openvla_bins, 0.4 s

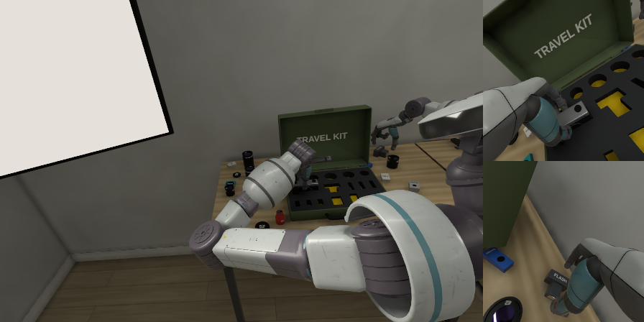R 748 -89 1395, 12 85 51, -60 -35 72, 54, tips 21 7 153, 21 108 155, 8 54 93. L 277 97 1179, 16 84 51, -3 53 -85, 28, tips 21 -33 153, 33 -82 155, 9 -82 154. Base. Camera 1601, -14 -85 -51

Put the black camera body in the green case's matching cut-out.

128 134 131 128 128 128 102 128 132 128 128 124 128 128 128 128 128 128 128 128 128 128 31 125 150 135 129 117 131 129 119 132 128 128 128
